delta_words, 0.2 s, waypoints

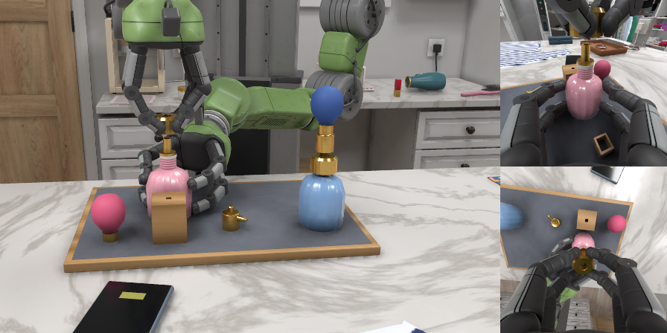R -102 156 652, 0 100 0, -96 0 -28, 6, tips 19 -11 145, 18 11 146, -18 11 145, -18 -11 146. L -99 252 661, -23 25 -94, -97 0 24, 49, tips 19 33 146, 18 -32 146, -18 -32 146, -18 33 146. Base. Camera 297, 0 31 95, 100 -1 0

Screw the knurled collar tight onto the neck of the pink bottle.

R right 0 tipaway 0 close 6t499507497i500485494m500487494r500515493 L down 1 tipaway 0 close 15t500478494i502533488m502533488r502467489 B500500500
